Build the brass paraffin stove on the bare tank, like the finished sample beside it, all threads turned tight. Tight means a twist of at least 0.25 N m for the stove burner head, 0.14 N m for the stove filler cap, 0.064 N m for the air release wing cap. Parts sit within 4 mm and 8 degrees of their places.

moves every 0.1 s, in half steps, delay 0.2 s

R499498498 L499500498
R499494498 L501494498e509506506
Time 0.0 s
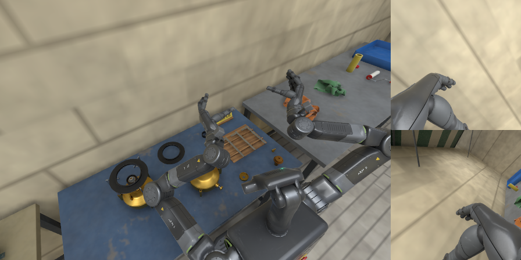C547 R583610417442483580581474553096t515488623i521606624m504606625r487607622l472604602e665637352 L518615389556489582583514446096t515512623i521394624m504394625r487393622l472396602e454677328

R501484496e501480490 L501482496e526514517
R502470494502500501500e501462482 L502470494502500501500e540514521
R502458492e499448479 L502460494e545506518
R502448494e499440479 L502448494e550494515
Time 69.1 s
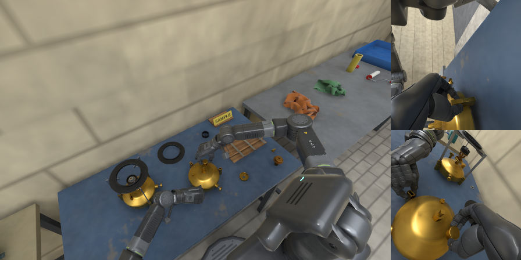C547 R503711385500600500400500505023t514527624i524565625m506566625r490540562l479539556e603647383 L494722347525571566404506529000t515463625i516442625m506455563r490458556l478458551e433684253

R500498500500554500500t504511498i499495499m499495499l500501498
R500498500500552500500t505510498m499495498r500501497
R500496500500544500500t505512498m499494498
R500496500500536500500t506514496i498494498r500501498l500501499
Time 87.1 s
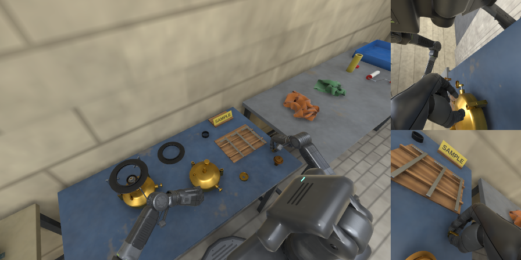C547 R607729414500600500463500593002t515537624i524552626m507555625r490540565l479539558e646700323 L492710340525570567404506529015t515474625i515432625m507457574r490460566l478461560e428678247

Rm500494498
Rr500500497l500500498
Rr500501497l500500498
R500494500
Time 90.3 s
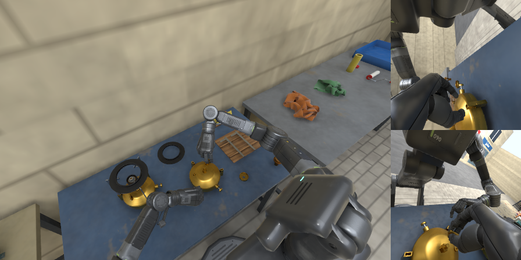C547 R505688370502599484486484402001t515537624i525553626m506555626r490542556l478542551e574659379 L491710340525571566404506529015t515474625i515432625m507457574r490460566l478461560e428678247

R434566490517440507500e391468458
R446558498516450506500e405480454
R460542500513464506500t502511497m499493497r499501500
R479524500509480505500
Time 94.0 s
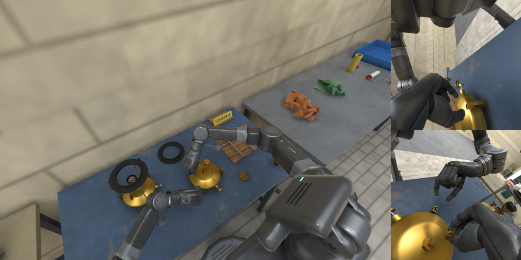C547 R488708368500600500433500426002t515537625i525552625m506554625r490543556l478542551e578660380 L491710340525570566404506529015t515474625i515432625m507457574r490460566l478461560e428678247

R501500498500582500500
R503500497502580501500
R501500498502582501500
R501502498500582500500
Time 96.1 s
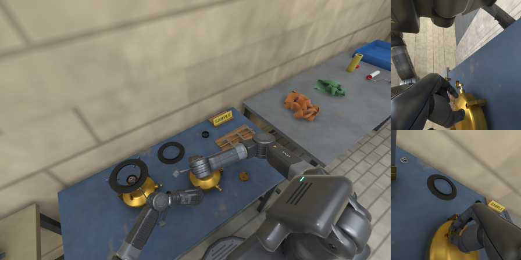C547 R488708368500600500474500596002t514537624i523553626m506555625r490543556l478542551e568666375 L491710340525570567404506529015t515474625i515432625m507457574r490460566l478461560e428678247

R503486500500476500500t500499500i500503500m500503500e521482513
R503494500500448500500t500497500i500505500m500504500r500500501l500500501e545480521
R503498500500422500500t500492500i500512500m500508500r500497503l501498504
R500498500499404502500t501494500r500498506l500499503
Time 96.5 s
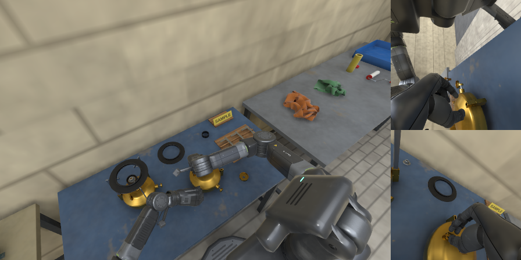C547 R488705368500600500463500593007t514535625i523555626m506558626r490543556l478542551e572662377 L491710340525570567404506529015t515474625i515432625m507457574r490460566l478461560e428678247

R501498498499394502500r500499504l500499504e578478520
R501498498499394502500i500502500r500500503
R501498498499400502500r500500502l501498504e543468511
R500498500499410502500r500500502
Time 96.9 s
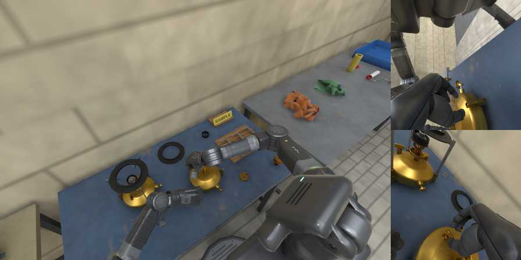C547 R488705368501600500417501556022t515529625i523566626m506565626r490541561l478541554e583660381 L491710340525570567404506529015t515474625i515432625m507457574r490460566l478461560e428678247

R500498500499414502500r500500502l501499503
R500500500499416502500r500500502
R500498500500414503500r500500502
R501500498500408500500r500500502
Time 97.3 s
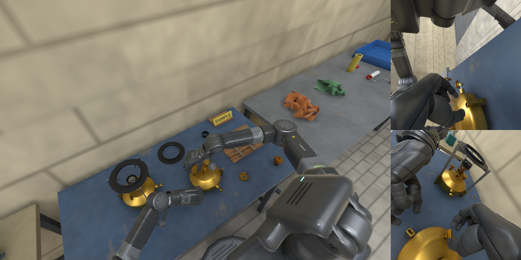C547 R488705368501600500401501485022t515528625i523566626m506565626r490541564l478539559e588655382 L491710340525570567404506529015t515474625i515432625m507457574r490460566l478461560e428678247

R500500497500404500500
R500498497499398502500
R501498496499396502500e409494479
R503504497500392500500
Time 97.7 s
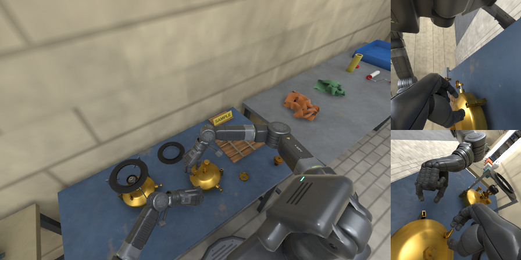C547 R488705368501600500430500428022t515528625i523566626m506565626r490541566l479539559e576658380 L491710340525571566404506529015t515474625i515432625m507457574r490460566l478461560e428678247

R501510498502392501500t500503500i501496500m500498500e391476463
R501514498500406500500t500506500i501493500m500494500e404478458
R503514500501424498500t500506500i500493500
R503510500503454500500t500506500i500492500m500494500
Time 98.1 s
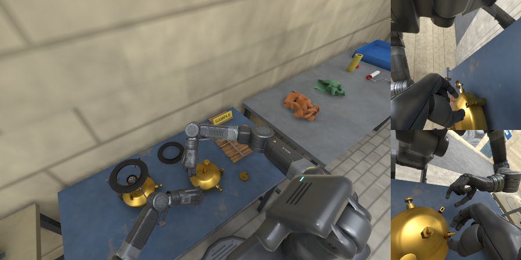C547 R488706368500600499490499401021t515529625i523565626m506565626r490541566l479539559e561655375 L491710340525571566404506529015t515474625i515432625m507457574r490460566l478461560e428678247

R503504500503480500500t500505499i500493499m500494499
Rt500505500i500492499m500494500
Rt500505500m500499500
R502500501500518500500t500502499i499498499m500498499
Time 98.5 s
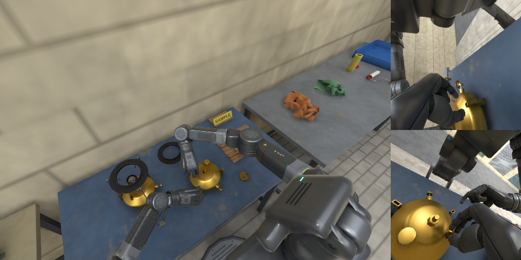C547 R488708368500600500526500403006t515536625i524555626m506558626r490541566l479539559e550653370 L491710340525570567404506529015t515474625i515432625m507457574r490460566l478461560e428677247

R502500501500540500500t501507497i498496498m499496497r500500498l500500499
R502500501500562500500t501511495i498494497m499493496r500500497l501500497
R502500501500578500500e579512537
R502498501500588503500r500500497l501501497
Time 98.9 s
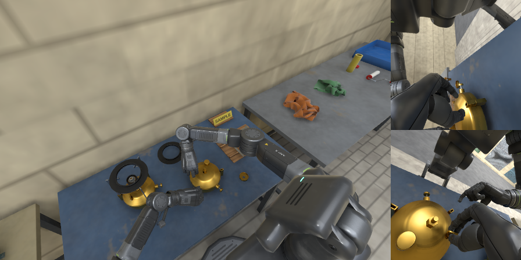C547 R488708368501600500514500401003t515537624i524554626m507557626r490541566l478539559e553654371 L491710340525570567404506529015t515474625i515432625m507457574r490460566l478461560e428677247

R502498501500590503500r500500497l501501497
R502498501499592502500
R500498500500592500500r500500497l500500498e581494520
R500498500500590500500
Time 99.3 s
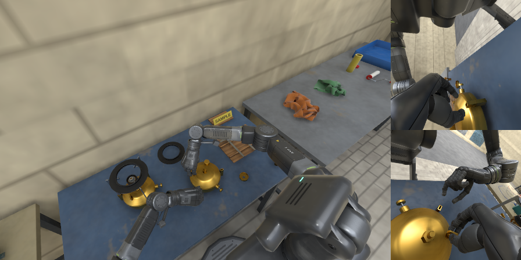C547 R488708368500600500457500410002t515538624i524553625m506556625r490541562l479540555e570657379 L491710340525570566404506529015t515474625i515432625m507457574r490460566l478461560e428678247

R500498500502590501500r500501497l500500498
R500498500500586503500
R501498498499582502500
R501498498499582502500m500495498r500501498l500501499
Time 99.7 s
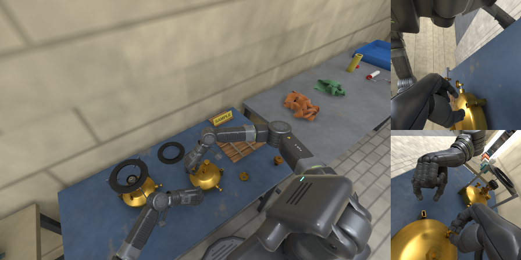C547 R488708368501600500411501454002t515538624i524553625m506556625r490541559l479540553e585655382 L491710340525570567404506529015t515474625i515432625m507457574r490460566l478461560e428678247

R501500498500582500500
R500500500500584500500
R500500500500588500500
R500498500500590500500
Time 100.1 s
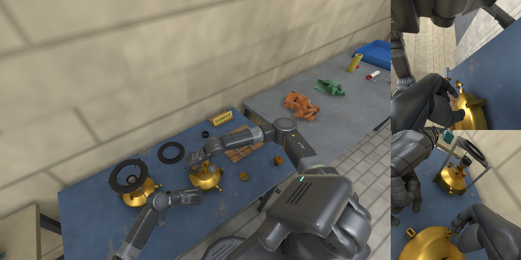C547 R488708368500600500401500511002t515538624i524553625m506556625r490542556l478541551e589653383 L491710340525570566404506529015t515474625i515432625m507457574r490460566l478461560e428678247

R500498500500590500500
R500500500501590498500
R501500498501592498500
R501498498500586497500e426518475
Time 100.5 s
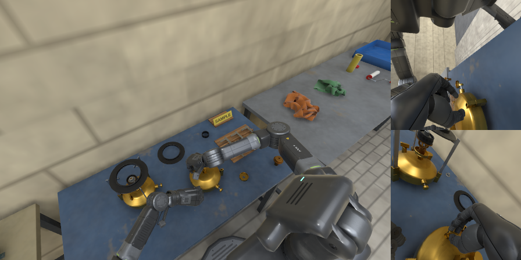C547 R488708369499600499431500572002t515537624i524552625m506556625r490542556l478541551e578659380 L491710340525570566404506529015t515474625i515432625m507457574r490460566l478461560e428678247

R501498498500572497500
R501498498500550497500
R501498498501526498500
Rt503510497r500501499l500501500
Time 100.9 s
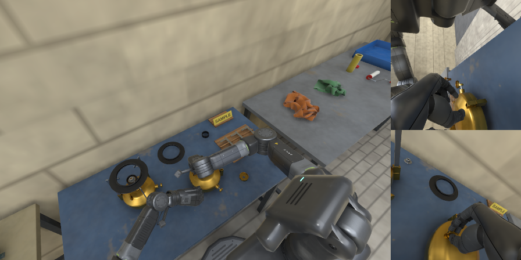C547 R488708369499600500479500598002t514537624i524552625m506556625r490542556l478541551e566662375 L491710340525570566404506529015t515474625i515432625m507457574r490460566l478461560e428678247

hold
hold
R501494498t501506498i499498499m500497498
R500490497t500501500i500499500m500499500
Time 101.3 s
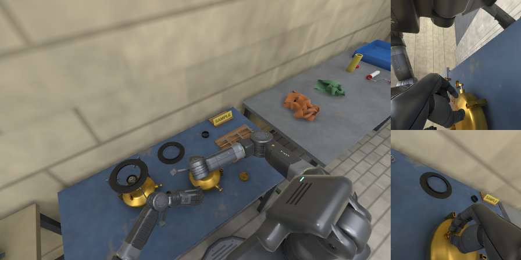C547 R488708369500600501486499599002t515537624i524552625m506556625r490543556l478542551e565663375 L491710340525570567404506529015t515474625i515432625m507457574r490460566l478461560e428678247

R500484497t500499500i500501500m500501500r500499500l500499500
R501482498499496502500t500498500i500501500m500502500
R501486498498474499500t500498500i500502500m500502500
R501494498498448499500t500497500i500504500m500503500r500500501e542480521
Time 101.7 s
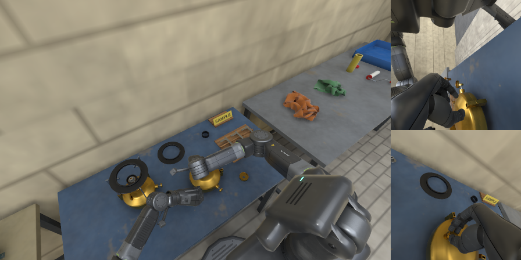C547 R488706368500600501486499599005t514536624i524554626m507557626r490542556l478541551e564662375 L491710340525570566404506529015t515474625i515432625m507457574r490460566l478461560e428678247

R503498500500422500500t500492500i500511500m500507500r500500503l501498502
R503500500500404500500t500494500r500499503l501499505
R501500498499394502500r500499507e584480523
R501498498499394502500t501499500r500500504l500500503
